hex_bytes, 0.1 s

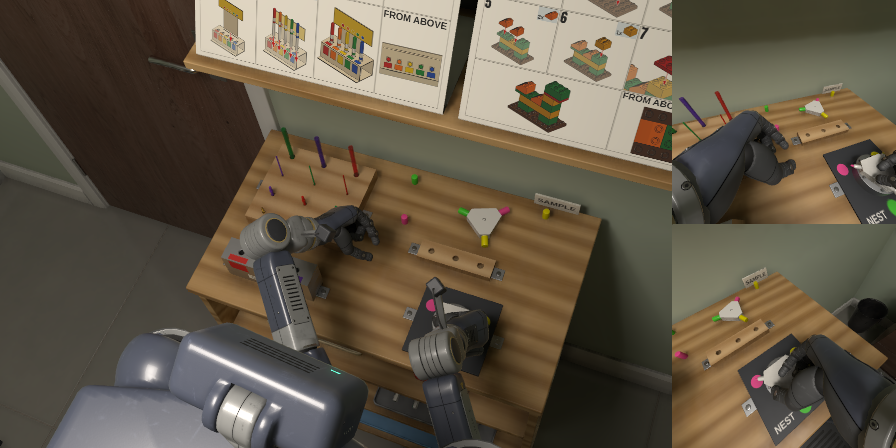R 14 1389 586, -38 78 50, 93 30 23, 8, tips 16 26 124, 17 55 121, 6 43 74, -10 40 66, -22 39 60. L -122 1332 713, 52 82 -22, -39 0 -92, 9, tips 15 -30 124, 15 -64 126, 6 -43 74, -10 -41 66, -21 -39 59. Base. Camera 1445, -12 86 50, 99 14 0

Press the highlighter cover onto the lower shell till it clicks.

7FA804809800800800C868008008007FF80D801800800800800800800800800800800800800800800800E9A800800800800800800800800800800800800800800800800800800
